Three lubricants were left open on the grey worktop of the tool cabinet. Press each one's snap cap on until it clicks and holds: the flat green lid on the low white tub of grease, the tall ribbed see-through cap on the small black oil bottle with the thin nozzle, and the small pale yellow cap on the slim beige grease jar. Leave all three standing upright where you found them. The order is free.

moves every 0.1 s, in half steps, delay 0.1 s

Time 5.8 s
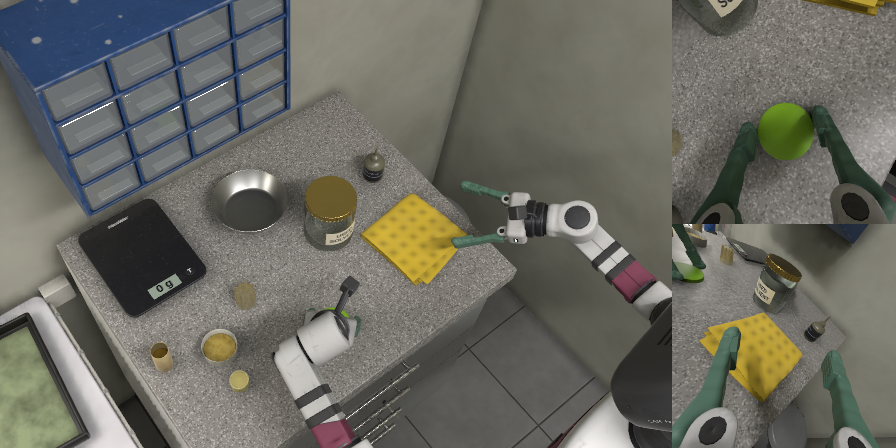C557 R573793444409533526518476595100e660780384 L516815398510584553598500482068e530781313

hold
hold
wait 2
L497474499
L489446497500498500500
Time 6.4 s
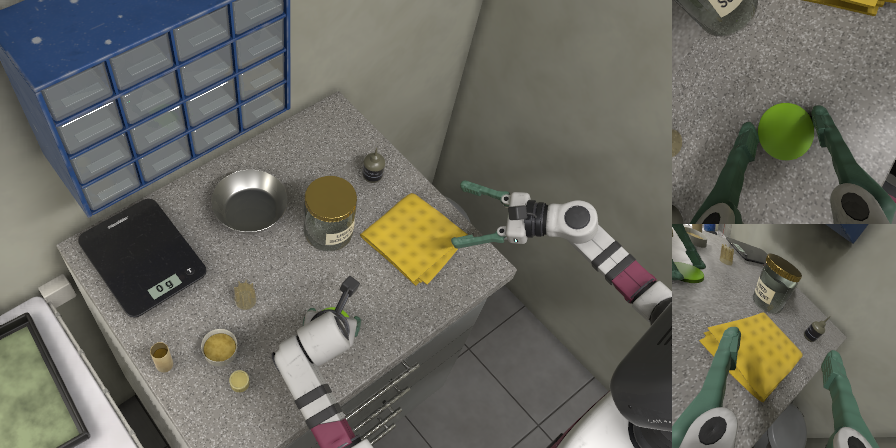C557 R573793444409533526518476595100e660780384 L516813398510584553598500482067e529780313

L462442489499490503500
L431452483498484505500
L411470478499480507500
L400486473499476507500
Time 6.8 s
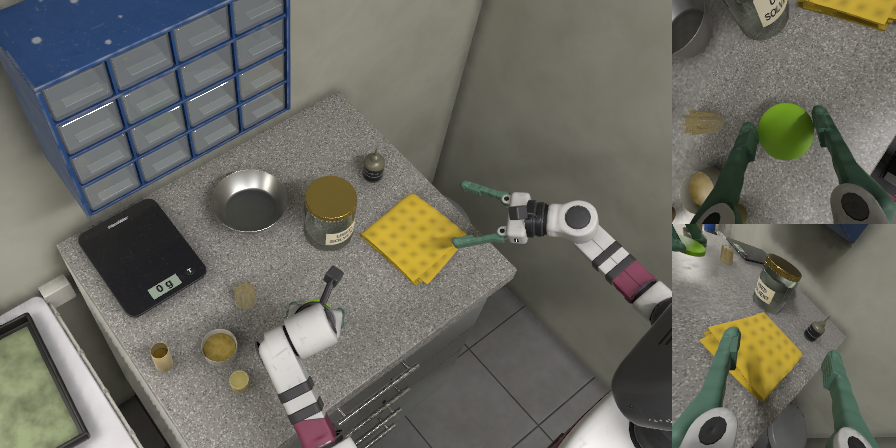C557 R573793444409533526518476595100e660780384 L499802393499585553600504495067e519776311

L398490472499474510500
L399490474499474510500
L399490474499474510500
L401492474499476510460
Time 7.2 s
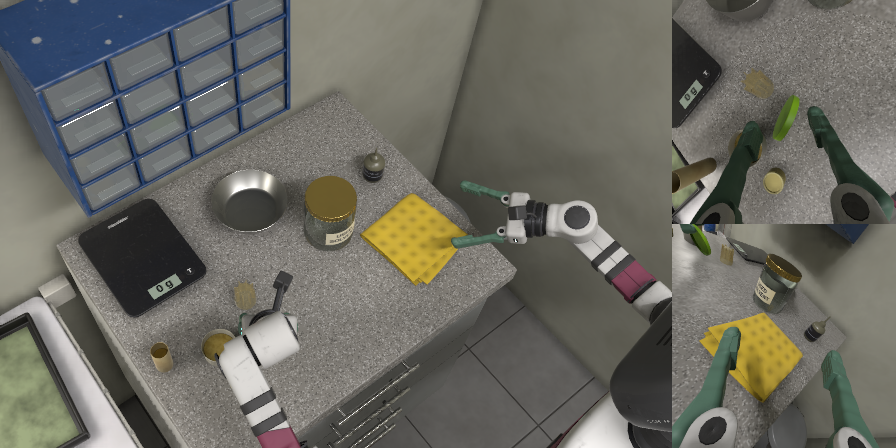C557 R573793444409533526518476595100e660780384 L479800388485585551599510512058e509770307

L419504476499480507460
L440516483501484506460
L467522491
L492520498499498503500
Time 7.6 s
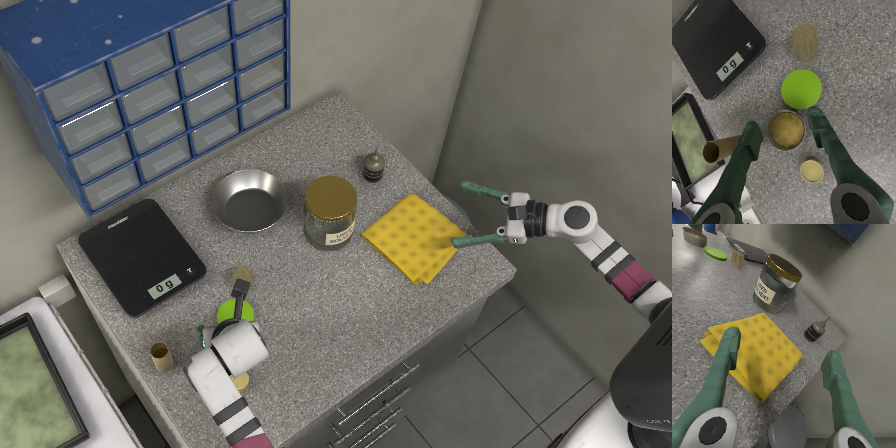C557 R573793444409533526518476595100e660780384 L466803384476584549596513524052e505767305

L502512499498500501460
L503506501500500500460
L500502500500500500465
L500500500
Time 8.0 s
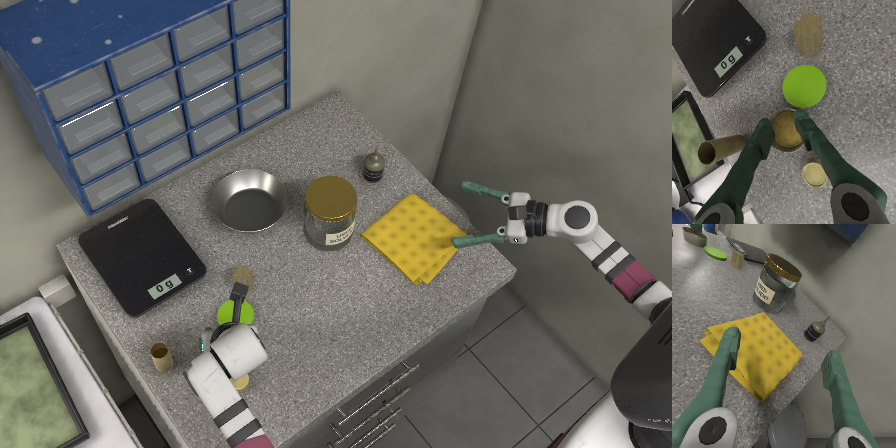C557 R573793444409533526518476595100e660780384 L466805384476584548596514524012e506767305

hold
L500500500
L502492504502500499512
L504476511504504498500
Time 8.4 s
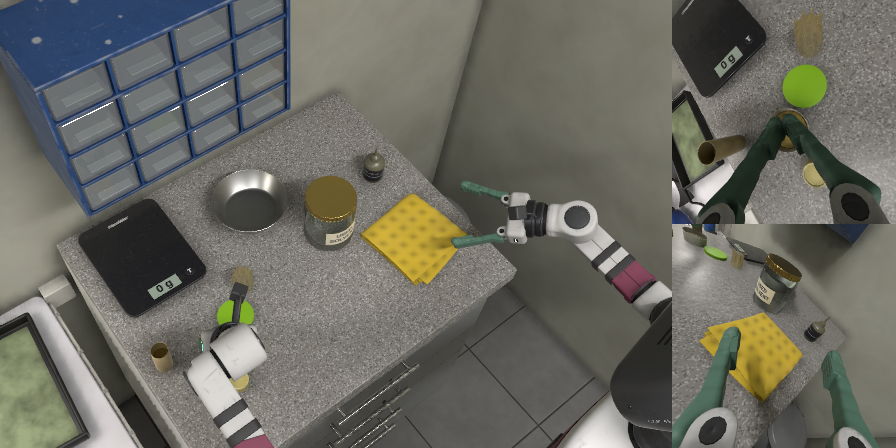C557 R573793444409533526518476595100e660780384 L466804385476584549596513524000e506767305

L507472530509508495540
L513488557517514489540
L518508570520516487540
L516524562517514489540
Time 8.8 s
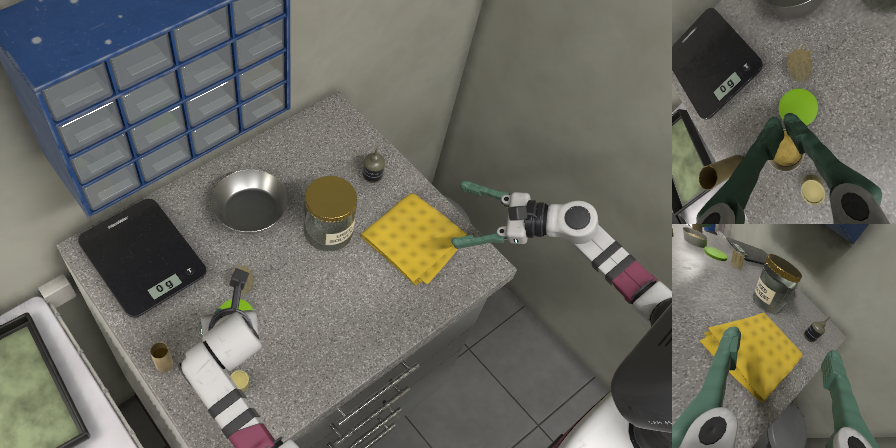C557 R573793444409533526518476595100e660780384 L469802397489579560599503514015e505764311

L511528542512510493540
L505524518508504498540
L502518504504500498540
L502512499500500500540
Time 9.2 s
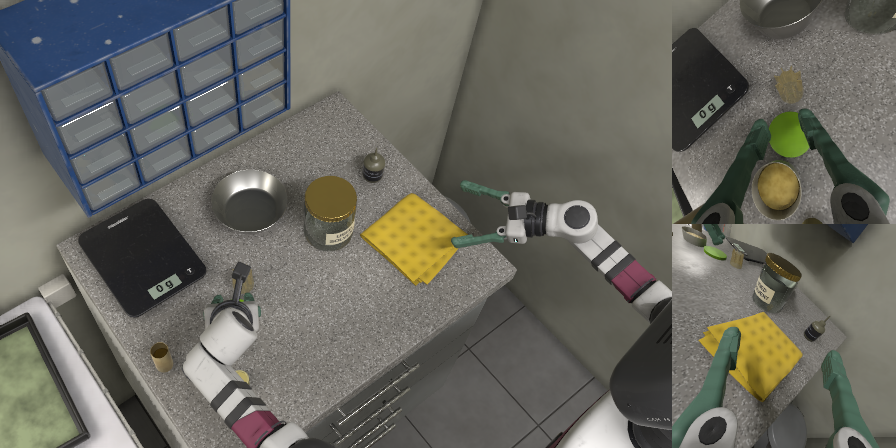C557 R573793444409533526518476595100e660780384 L470807401493577564599500511046e506762316

L500506500501500502532
hold
L500502500500500500500
hold
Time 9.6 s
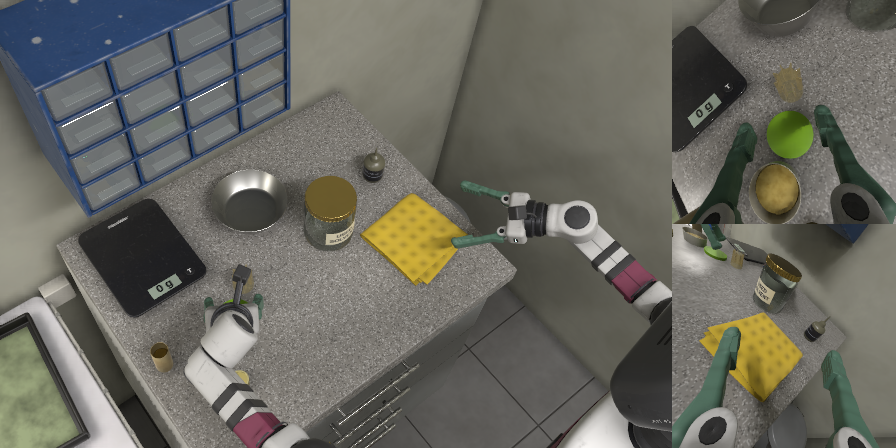C557 R573793444409533526518476595100e660780384 L470808401493577564599500511078e507763316

hold
L499512498
L499526498
L502530499
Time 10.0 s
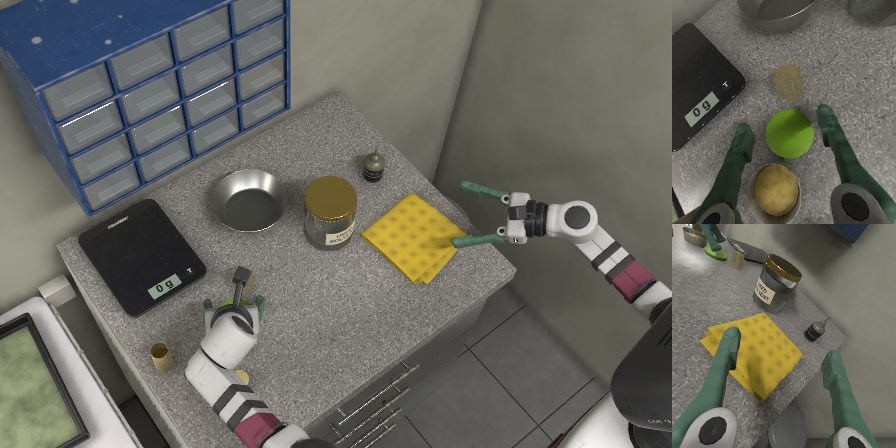C557 R573793444409533526518476595100e660780384 L470812401493577564599500511078e507763316

L502526499
L500518500
L500508500
L500502500
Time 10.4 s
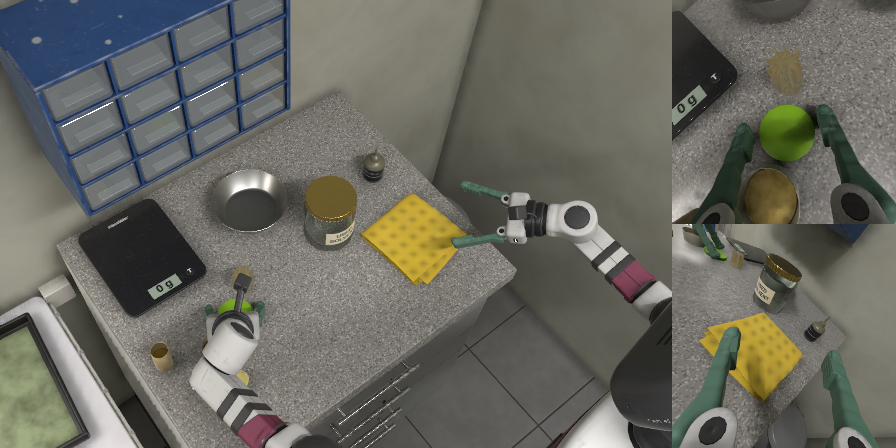C557 R573793444409533526518476595100e660780384 L470815401493577564599500511078e508763317

hold
L500500500500500500460
L500500500500500500460
L500500500500500500460
hold
L500500500500500500460
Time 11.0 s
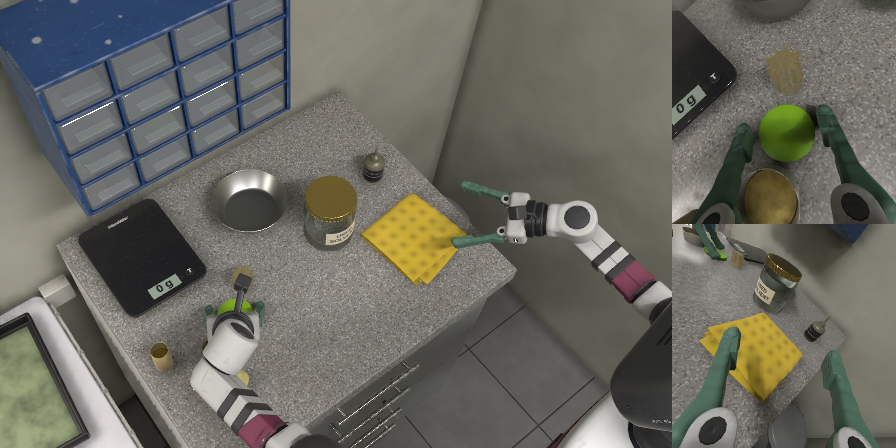C557 R573793444409533526518476595100e660780384 L470815401493577564599500511069e508763317

L500500500500500500460
L500498500500500500490
L500498500500500500490
L499500498500500500490
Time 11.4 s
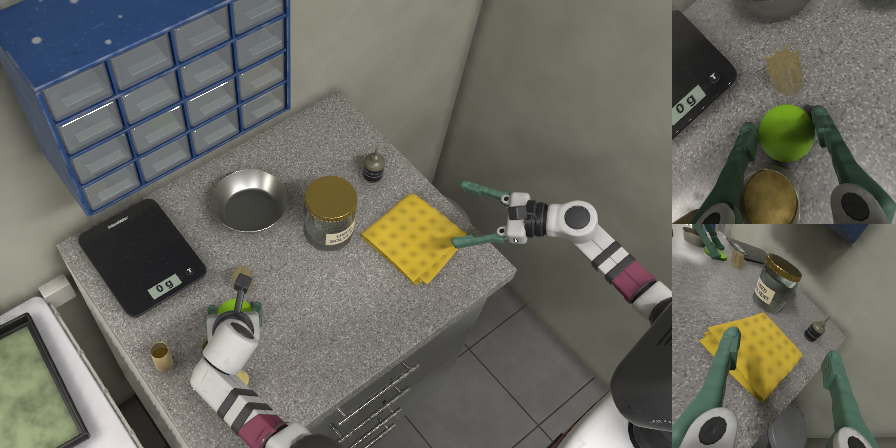C557 R573793444409533526518476595100e660780384 L470815401493577564599500511067e508763318

hold
hold
hold
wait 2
L500478500
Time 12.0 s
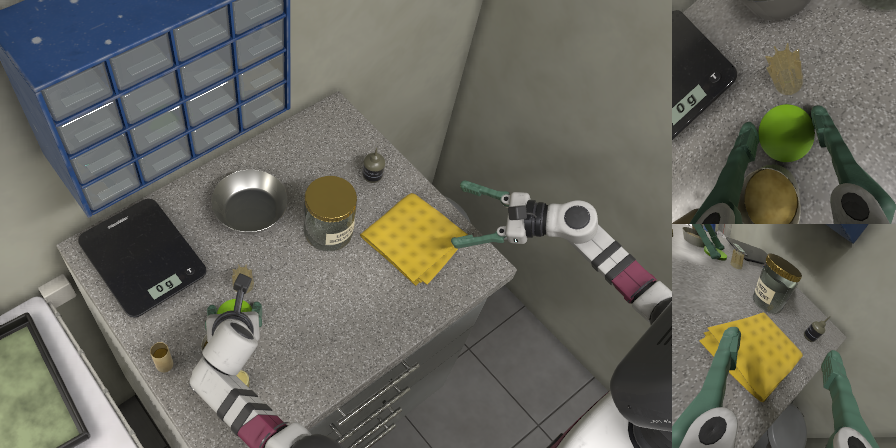C557 R573793444409533526518476595100e660780384 L470815401493577564599500511066e508763317

L501454497
L497436486499496503500
L493430470497490506500
L485448449497484511500
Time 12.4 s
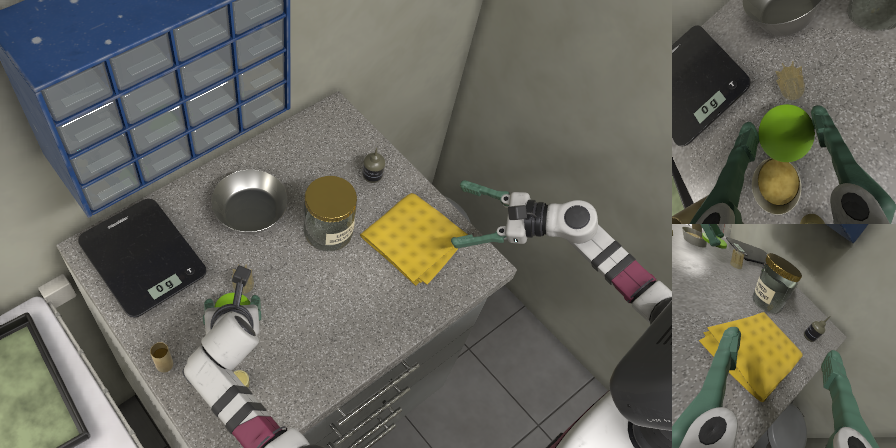C557 R573793444409533526518476595100e660780384 L469801396486577562598505517066e506764311

L481476433496478514500
L482502439496480514500
L488520457496486509500
L493524479
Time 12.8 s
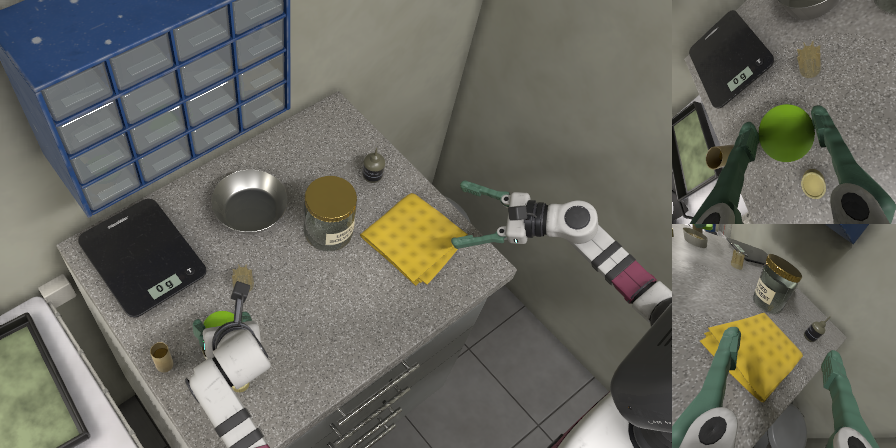C557 R573793444409533526518476595100e660780384 L466801385472577558595513528066e507770300

L499520494499498503500
L500514500
L500508500
hold
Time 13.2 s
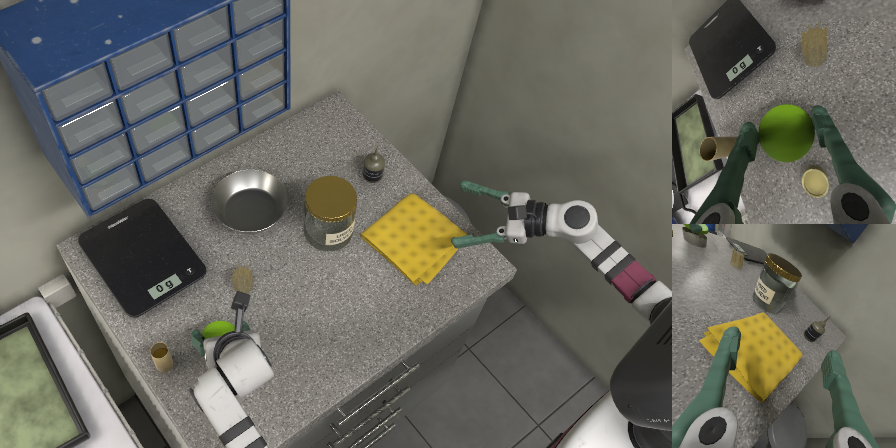C557 R573793444409533526518476595100e660780384 L465804385471576558595514529066e508771300

hold
hold
L503512501
L503522501
L500518500
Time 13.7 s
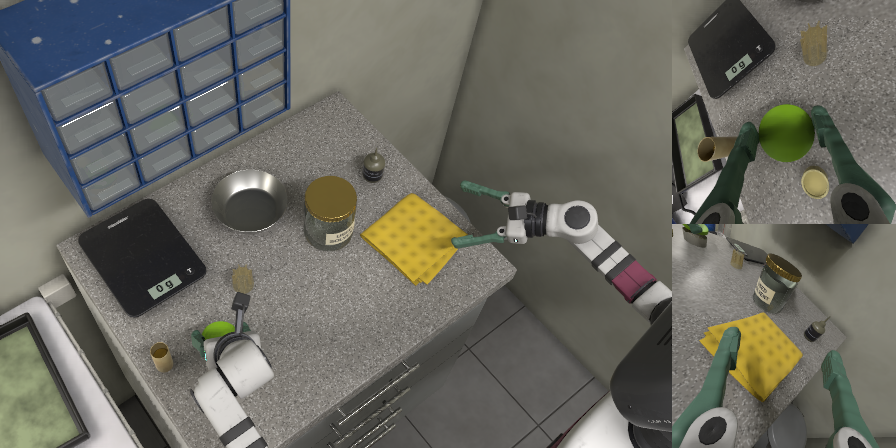C557 R573793444409533526518476595100e660780384 L466807385471577557595514529066e509772300

L498510501
L497504499
L495500498
L494500497501498497500
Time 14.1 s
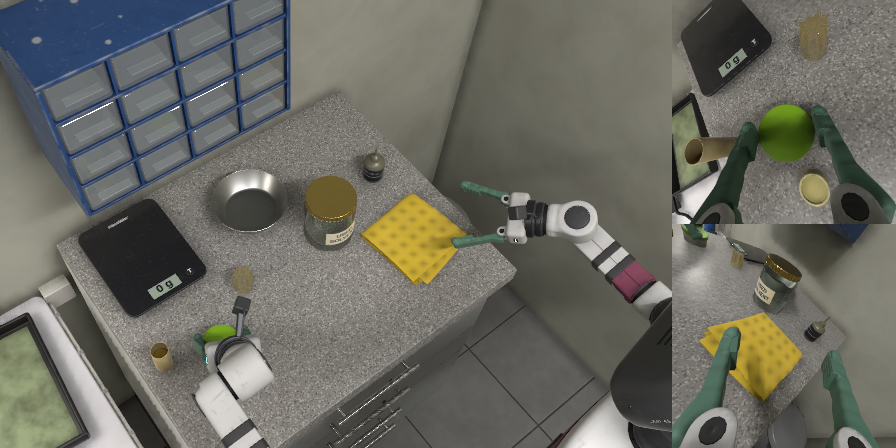C557 R573793444409533526518476595100e660780384 L465808385471576558595514529066e509772300

L494500497502494495500
L494502497504488491500
L496504497506484490500
L497506499507482487500
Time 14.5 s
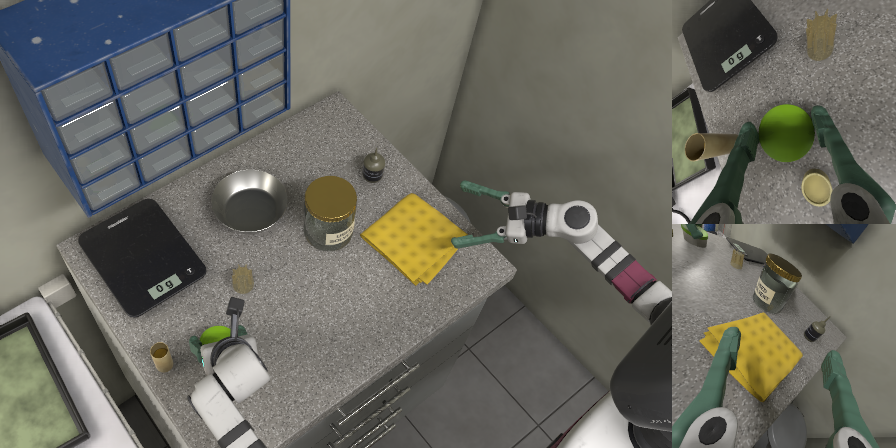C557 R573793444409533526518476595100e660780384 L464809384471577557593507537066e508771300

L497506499507482487500
hold
L499502498501496497500
L500500500
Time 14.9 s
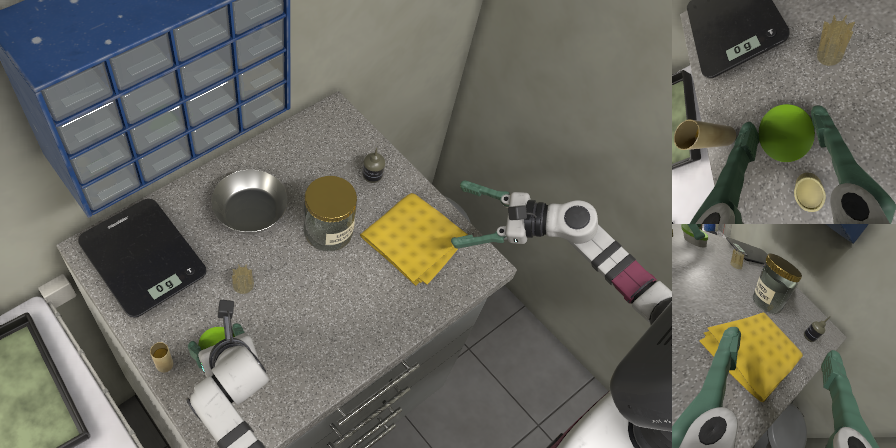C557 R573793444409533526518476595100e660780384 L463810384471577557589500545066e508771300

hold
hold
hold
L502506499
L502514499
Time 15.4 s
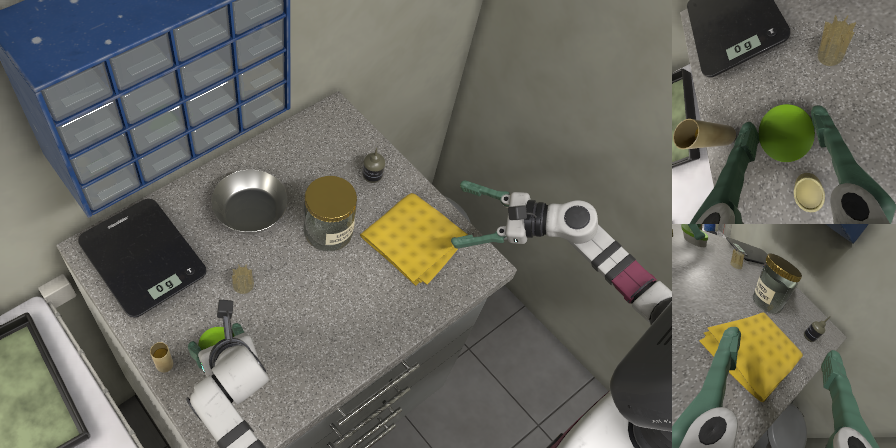C557 R573793444409533526518476595100e660780384 L463810384471577557589500545066e508771300

L502514499
L502518499
L501520497
hold
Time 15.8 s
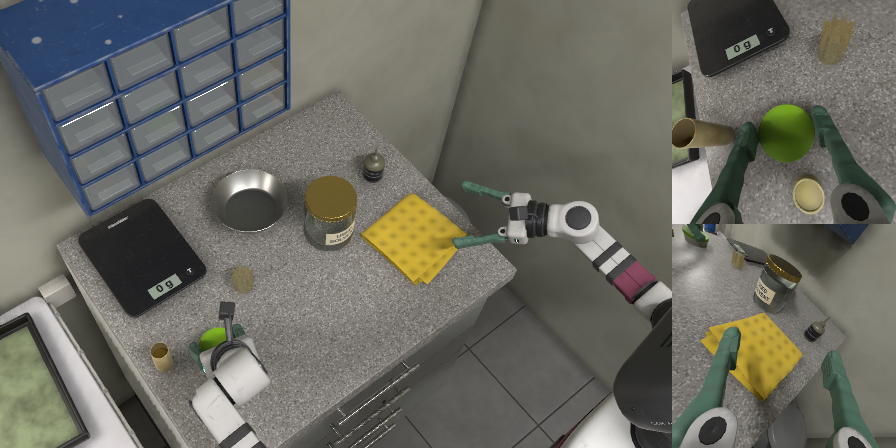C557 R573792444409533526518476595100e660780384 L463810384470576558589500545066e509772300

L499512498
L499502498
L499496498
L500490500
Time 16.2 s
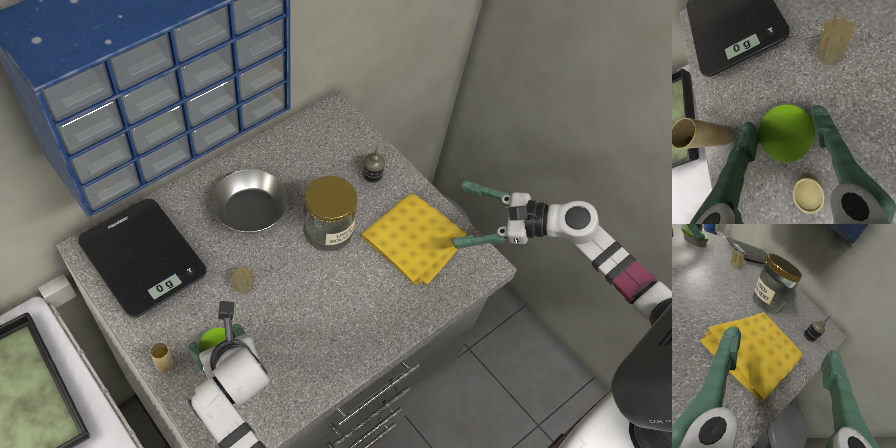C557 R573793444409533526518476595100e660780384 L463810384471577557589500545066e508772300

L500488500
L502492499
L502496499
hold
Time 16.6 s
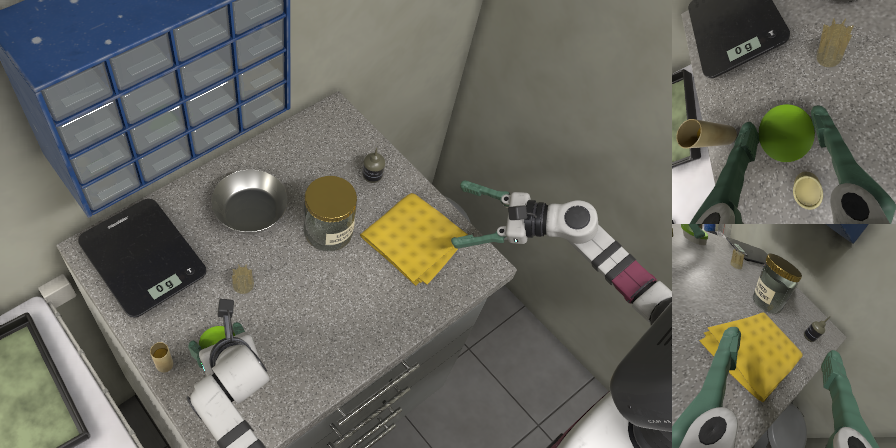C557 R573793444409533526518476595100e660780384 L464809384471577557589500545066e508771300

hold
L500504500
L500510500
L500510500
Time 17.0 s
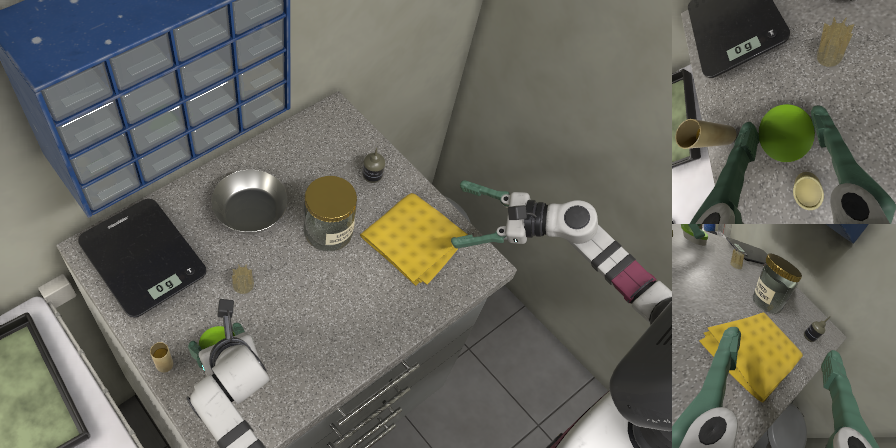C557 R573793444409533526518476595100e660780384 L463810384471577557589500545066e508771300

L500504500500500500518
hold
hold
hold
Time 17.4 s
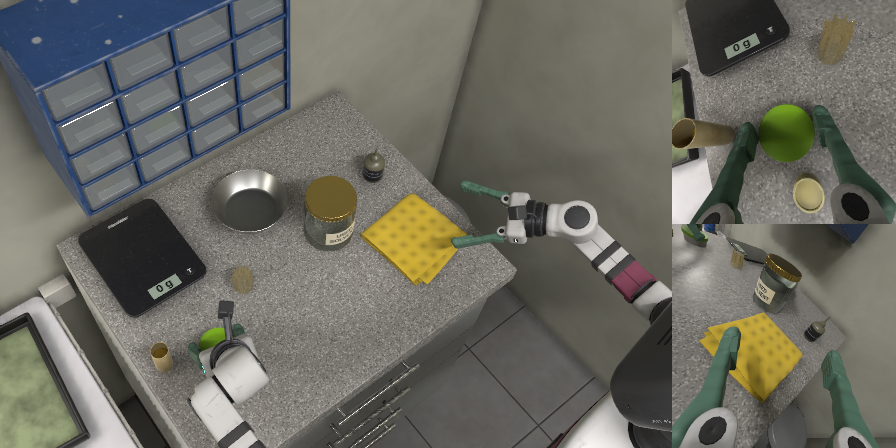C557 R573793444409533526518476595100e660780384 L463810384471577557589500545080e508771300

hold
hold
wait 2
L503472496
L508448489500500500480
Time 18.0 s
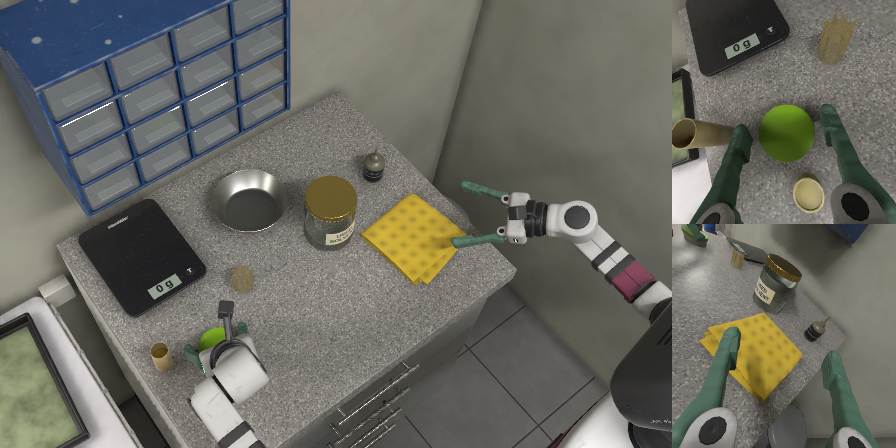C557 R573793444409533526518476595100e660780384 L463808384471577557589500545085e508771299

L526452460496498497500
L545468432493496495468
L546494429493496495500
L535516444494498497500
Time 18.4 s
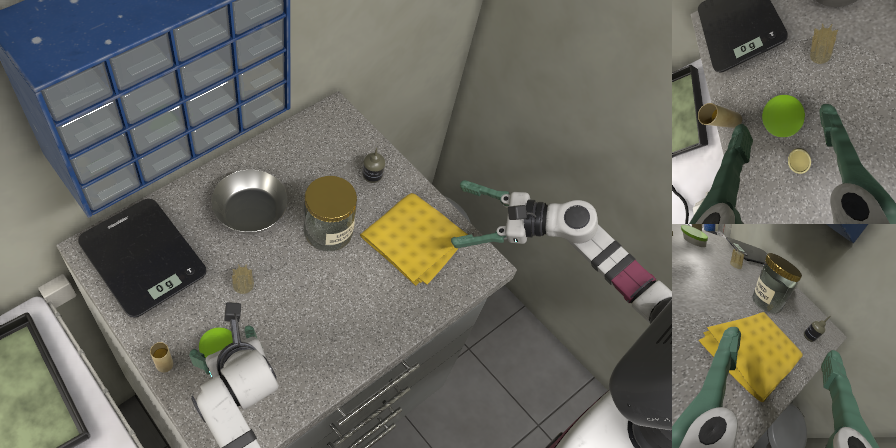C557 R573793444409533526518476595100e660780384 L470800374471579554588500547082e508773288

L520522471
L507520492
L500516500
L498510501
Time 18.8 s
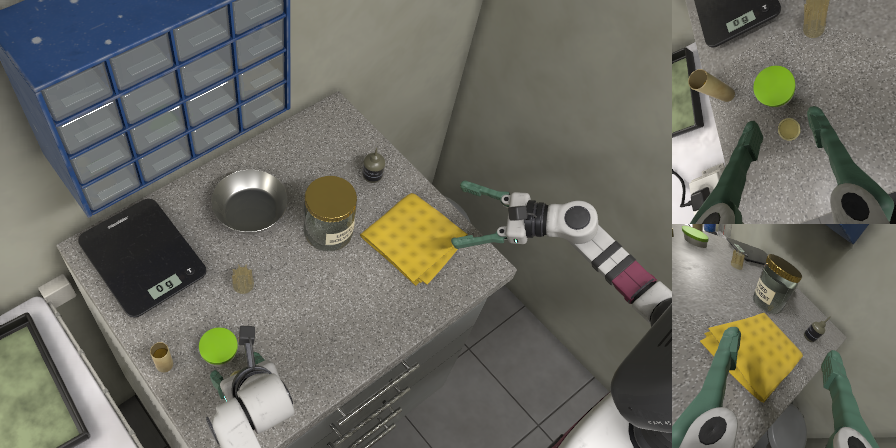C557 R573793444409533526518476595100e660780384 L474805368472580552588500548053e510775285

hold
L502500499
hold
hold
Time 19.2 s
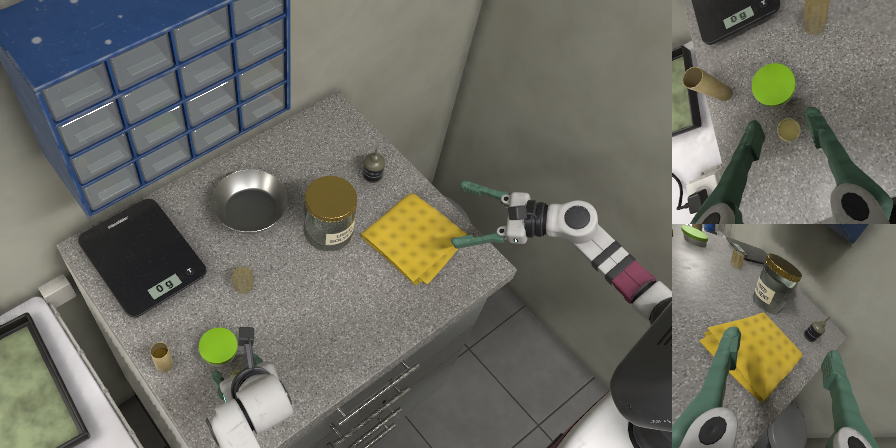C557 R573793444409533526518476595100e660780384 L474805368472580552588500547053e510775285

hold
L500518500
L500536500
L500540500
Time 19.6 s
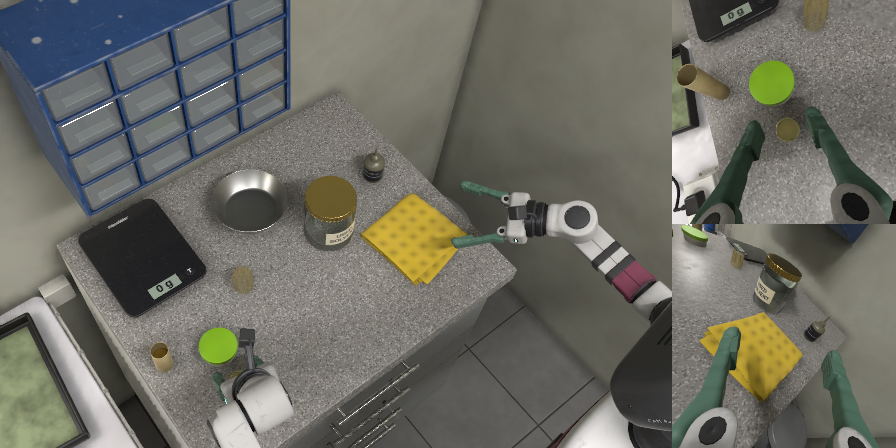C557 R573793444409533526518476595100e660780384 L474810368472580552588500547053e512776285

L500534500500500500490
L500522500
L500510500
L502504499
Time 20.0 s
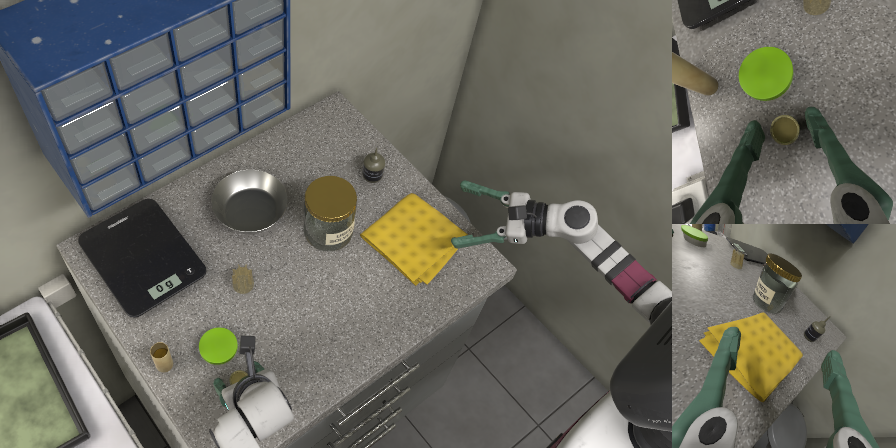C557 R573793444409533526518476595100e660780384 L474815368472580552588500547053e514778285

hold
hold
L500500500500500500460
L500500500500500500460
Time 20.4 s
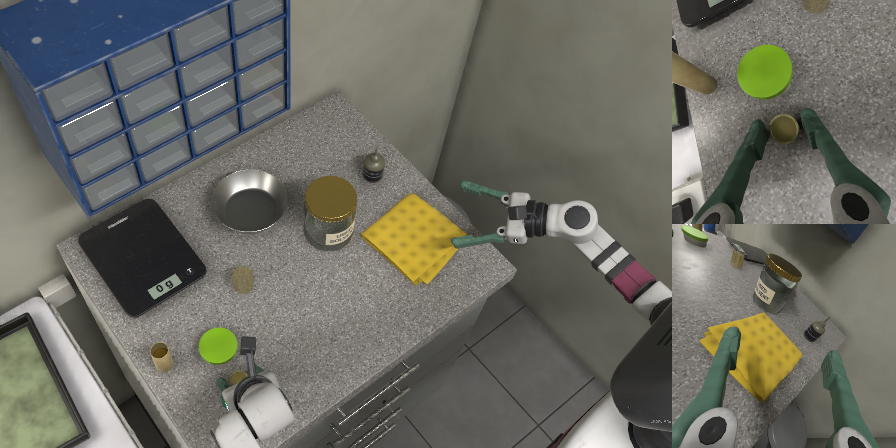C557 R573793444409533526518476595100e660780384 L474815368472580552588500547035e514778285

L500500500500500500462
hold
hold
hold
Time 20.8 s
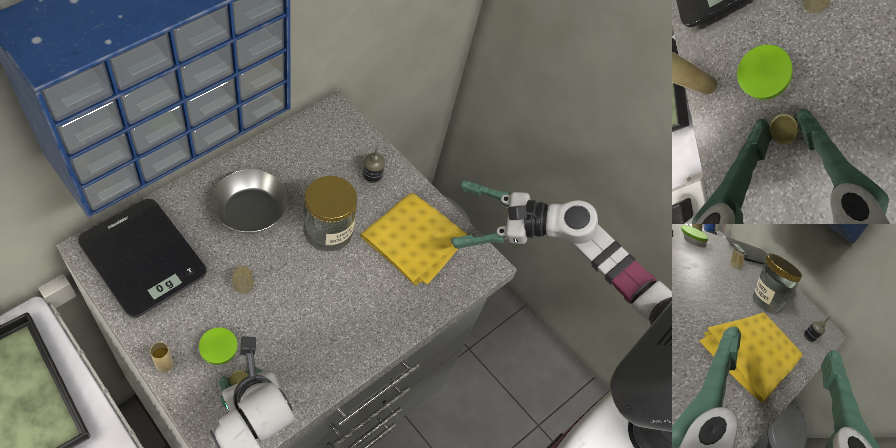C557 R573793444409533526518476595100e660780384 L474815368472580552588500547033e514778285

hold
hold
L500470500
L496440500
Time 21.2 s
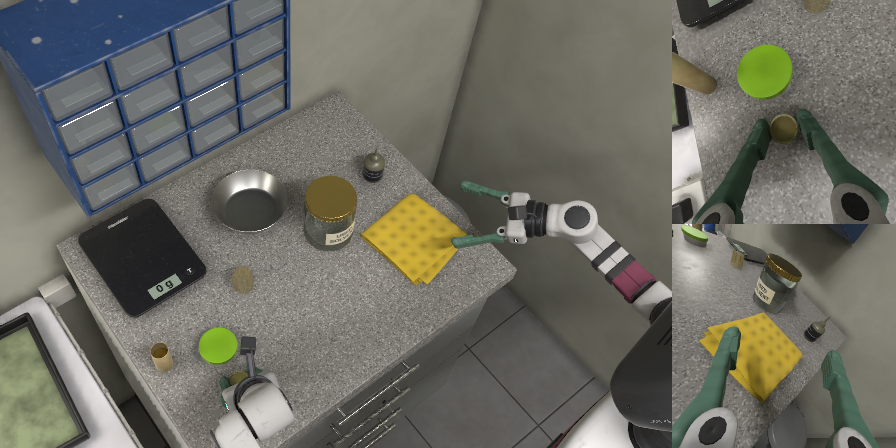C557 R573793444409533526518476595100e660780384 L474812368472580552588500547033e513777285

L482422505497502504500
L466416509494504506500
L439430518490506510500
L415452524488508516500
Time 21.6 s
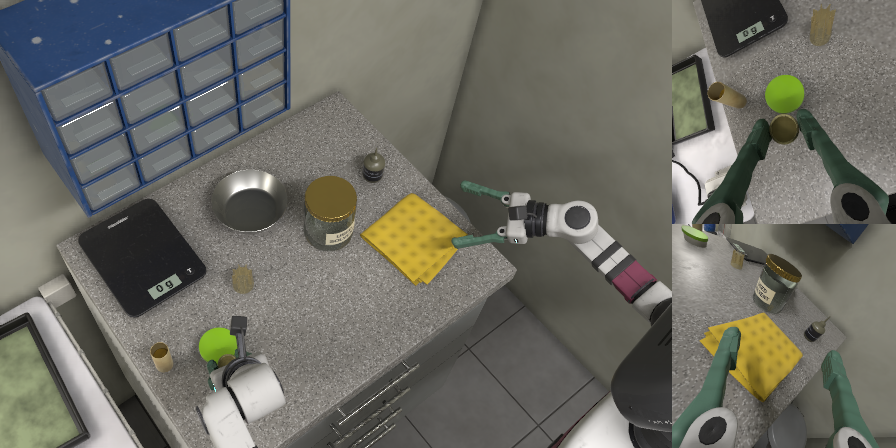C557 R573793444409533526518476595100e660780384 L463794371469581549590508544033e503768289

L404466528487508518500
L404476525488508520500
L418492520491508516500
L438508516493506516500
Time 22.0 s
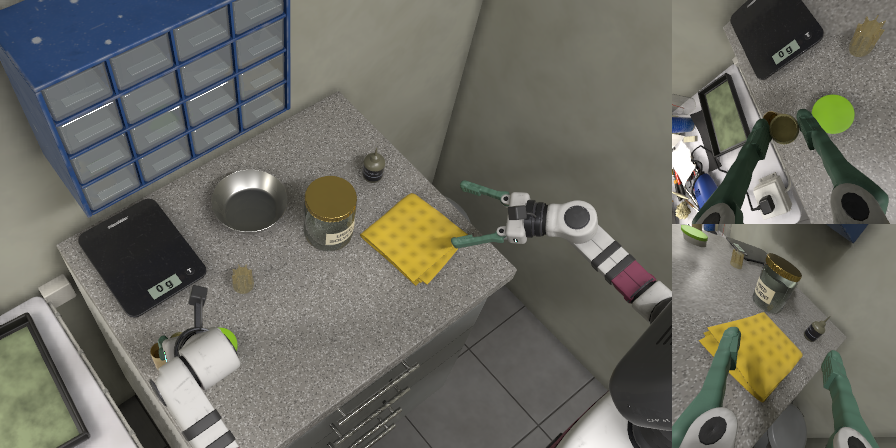C557 R573793444409533526518476595100e660780384 L446790376463581545590521537033e497758301

L468516508
L489518501
L500514500
L502508499
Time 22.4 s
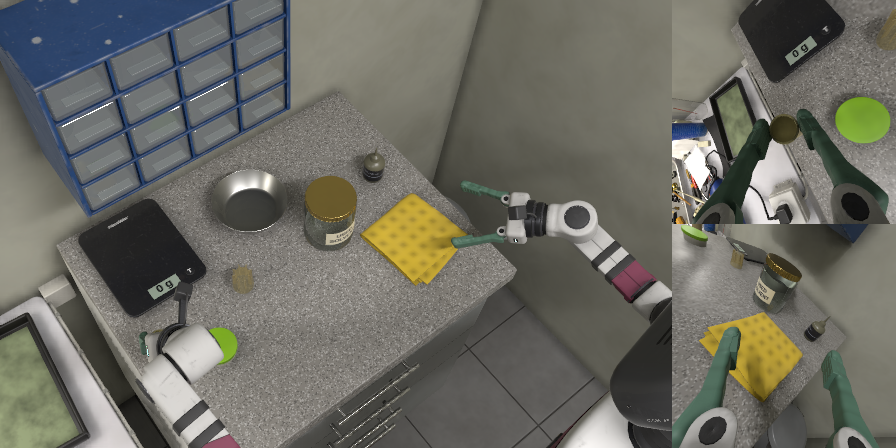C557 R573793444409533526518476595100e660780384 L442794377460580544590525536033e497757303

L502504499
L500504500
L500502500
hold
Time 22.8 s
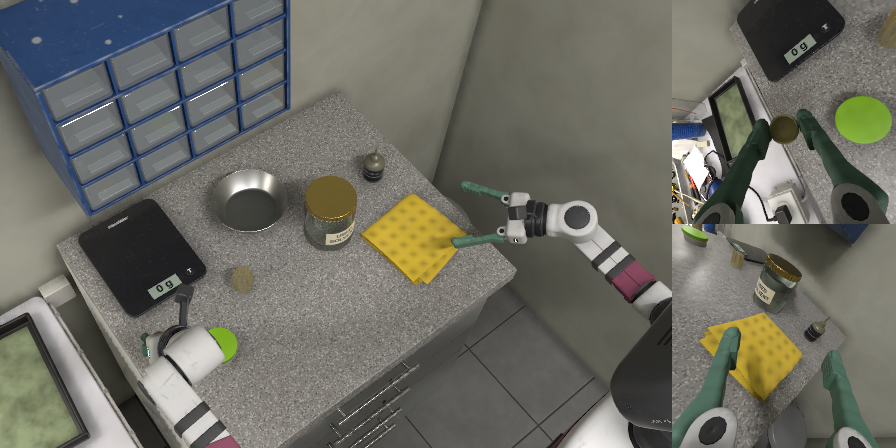C557 R573793444409533526518476595100e660780384 L442794377460580544590525536033e497757303

hold
hold
L500510500
L500520500
L500518500
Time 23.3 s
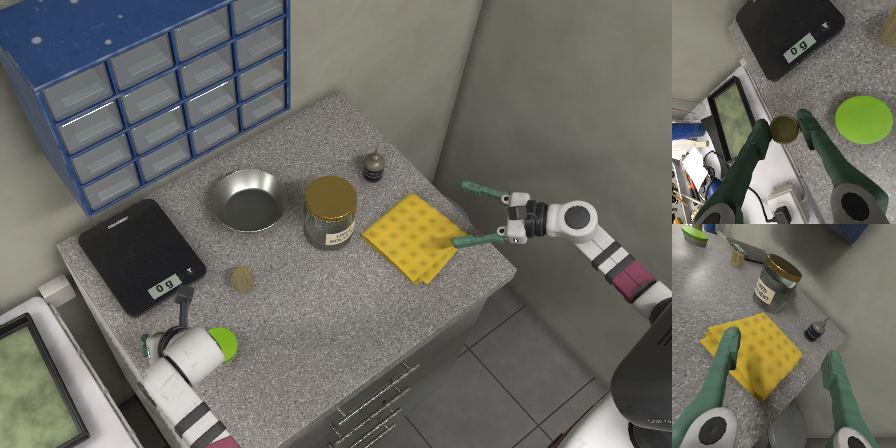C557 R573793444409533526518476595100e660780384 L442796377460580544590525536033e498758304

L499512498
L496504497
L495500496
L494500497503494496500
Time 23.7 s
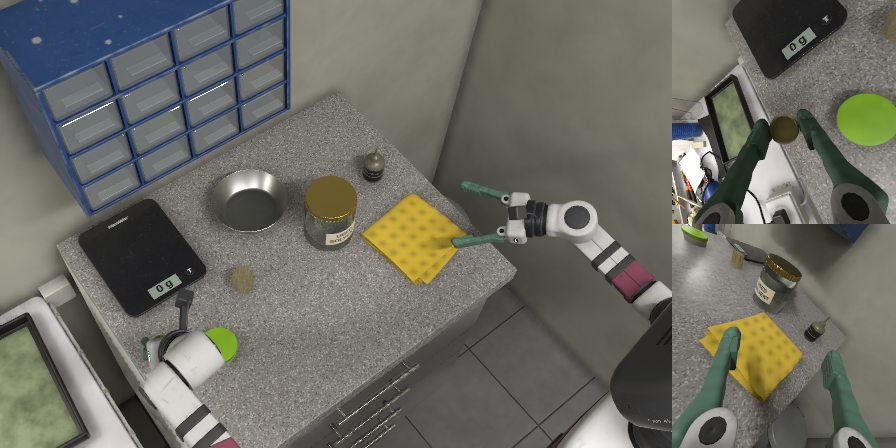C557 R573793444409533526518476595100e660780384 L441798377460580544590525536033e498758303

L494502497507486492500
L495502496510480490500
L495502496512476489500
L496502497511474487500
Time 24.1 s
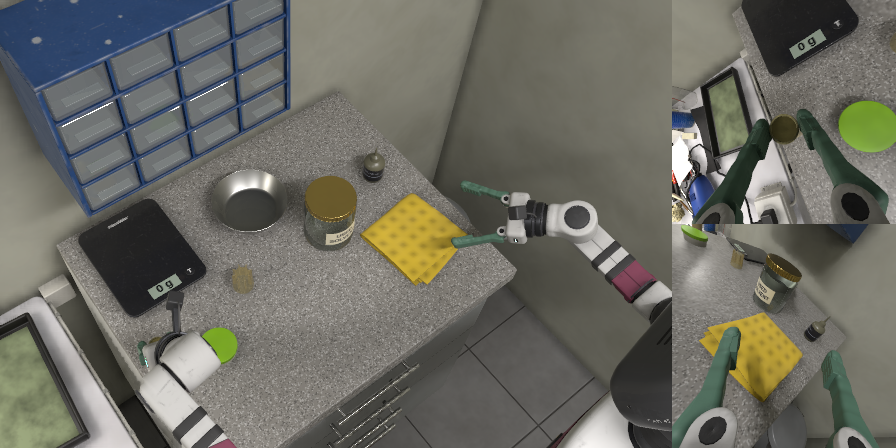C557 R573793444409533526518476595100e660780384 L440799376460580544584514552033e497758303

L496502497513474486500
L497504499513476486500
L499506498511478487500
L500502500507486492500
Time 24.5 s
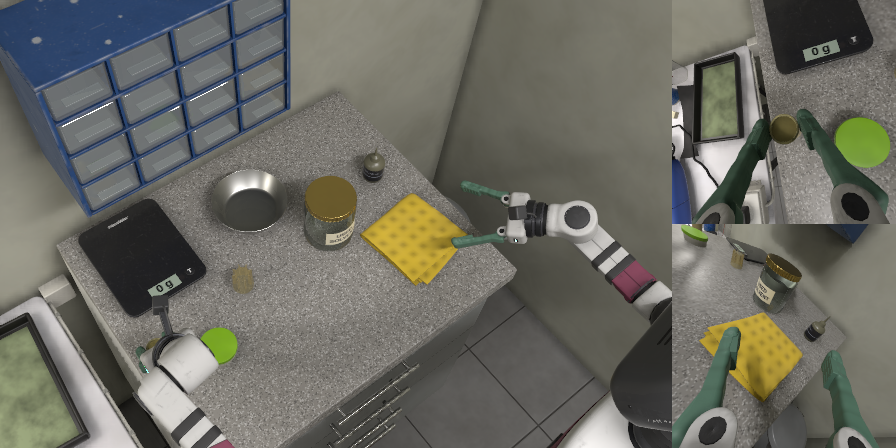C557 R573793444409533526518476595100e660780384 L439799376460581544575501566033e497757303

hold
hold
hold
L502508499
L502514499
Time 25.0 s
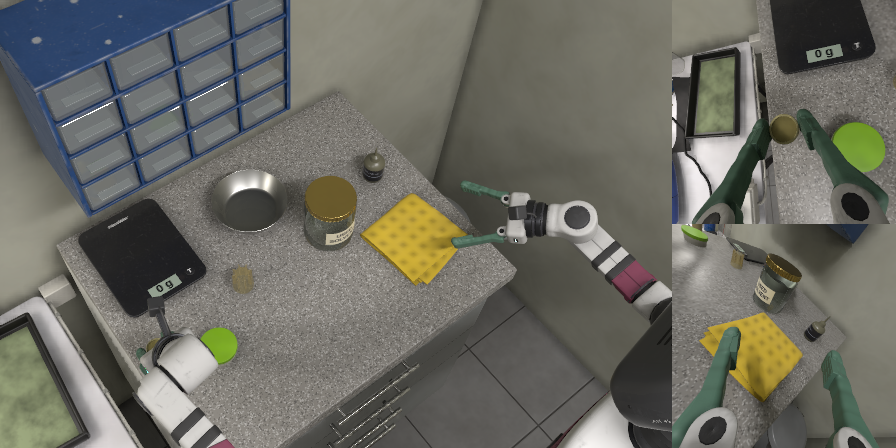C557 R573793444409533526518476595100e660780384 L439801376460581544574500567033e497758304

L502516499
L500512500
L502516499
L500520500
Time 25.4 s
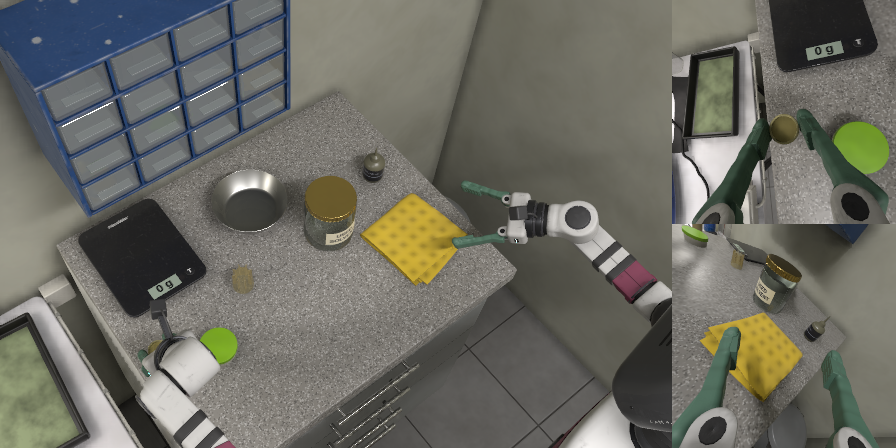C557 R573792444409533526518476595100e660780384 L440802376459580544574500567033e498758304

hold
hold
L500512500
L500504500
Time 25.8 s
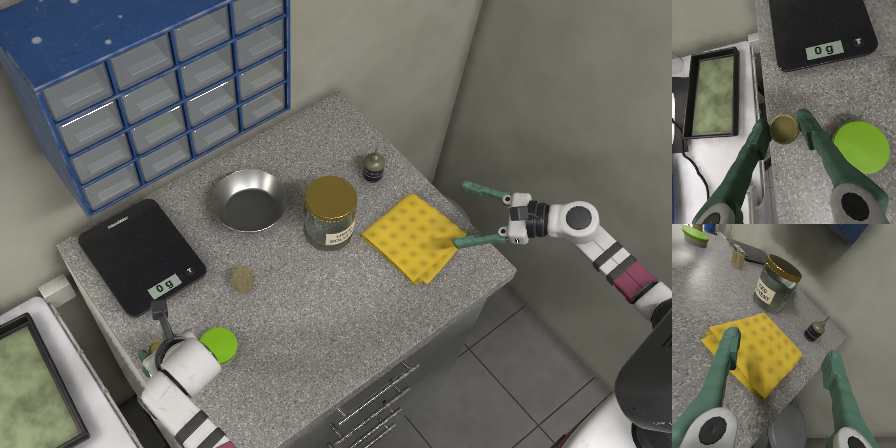C557 R573793444409533526518476595100e660780384 L440802376459580544574500567033e498758304

L499496498
L499490498
L500488500
L501490502
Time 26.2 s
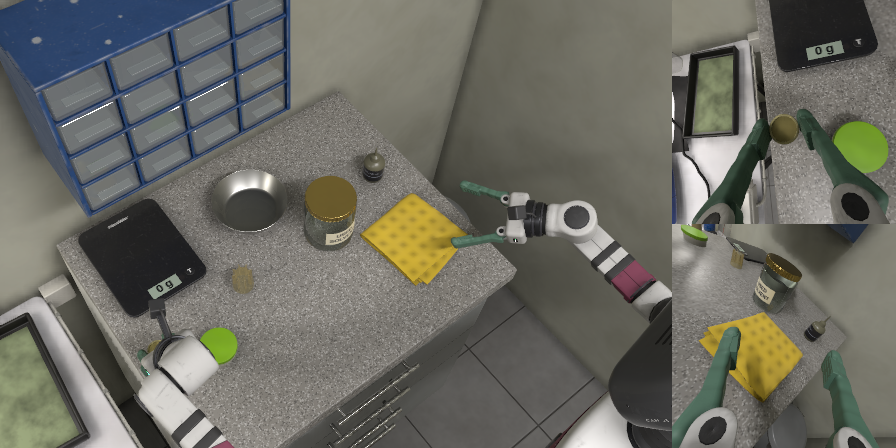C557 R573793444409533526518476595100e660780384 L439800376460581544574500567033e498758303

hold
hold
hold
L501506497
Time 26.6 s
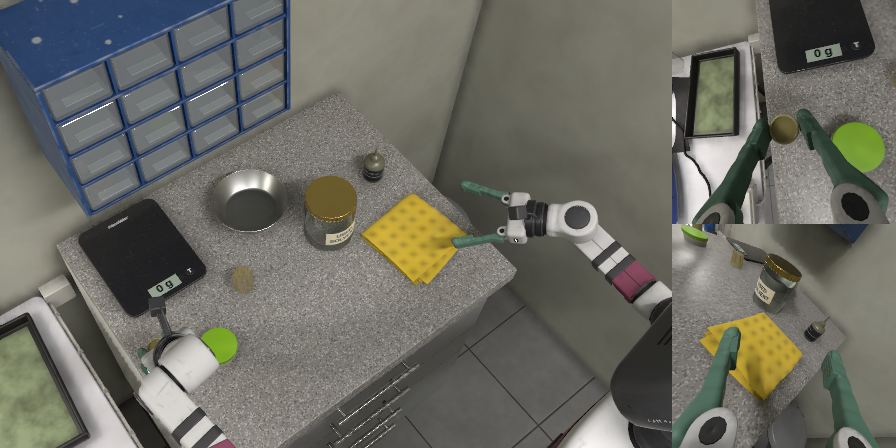C557 R573793444409533526518476595100e660780384 L439800376460581544574500567033e497758304

L501510497
L500508500
L501504502500500500517
hold
